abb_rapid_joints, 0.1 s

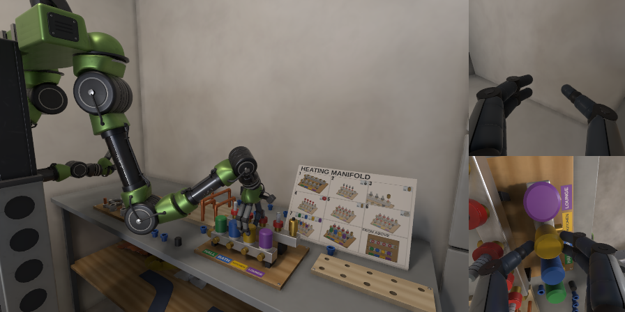R joints 57 10 116 28 -102 138, 349 -557 113, -10 1 -100, -99 5 10, 38, tips 0 -27 144, 12 28 147, -12 28 147. L joints 0 -50 142 1 -15 -1, 394 221 285, 88 0 47, 47 0 -88, 44, tips 0 31 145, 12 -30 147, -12 -30 147. Torso joints 645. Base. Camera -307 -941 481, 81 56 -17, 57 -82 0
T_ROB_R: MoveAbsJ [56.7,9.6,116.1,27.9,-102.0,138.1], vmax, fine, tool0;
T_ROB_R: g_MoveTo 37.9;
T_ROB_R: Set_thumb [0.0,-26.7,144.2];
T_ROB_R: Set_index [11.5,28.2,146.7];
T_ROB_R: Set_middle [-11.5,28.4,146.6];
T_ROB_L: MoveAbsJ [0.3,-49.6,142.2,1.4,-14.8,-1.4], vmax, fine, tool0;
T_ROB_L: g_MoveTo 44.4;
T_ROB_L: Set_thumb [0.0,31.5,145.4];
T_ROB_L: Set_index [11.5,-30.0,146.7];
T_ROB_L: Set_middle [-11.5,-30.0,146.7];
Set_torso [645.4];
Set_base [0.0,0.0,0.0];

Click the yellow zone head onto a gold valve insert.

T_ROB_R: MoveAbsJ [56.6,10.0,116.7,28.0,-103.0,138.7], vmax, fine, tool0;
T_ROB_R: g_MoveTo 43.9;
T_ROB_R: Set_thumb [0.0,-29.4,144.2];
T_ROB_R: Set_index [11.5,31.9,146.7];
T_ROB_R: Set_middle [-11.5,32.0,146.6];
T_ROB_L: MoveAbsJ [0.3,-49.6,142.1,1.4,-14.7,-1.4], vmax, fine, tool0;
T_ROB_L: g_MoveTo 44.5;
T_ROB_L: Set_thumb [0.0,31.7,145.4];
T_ROB_L: Set_index [11.5,-30.3,146.8];
T_ROB_L: Set_middle [-11.5,-30.3,146.8];
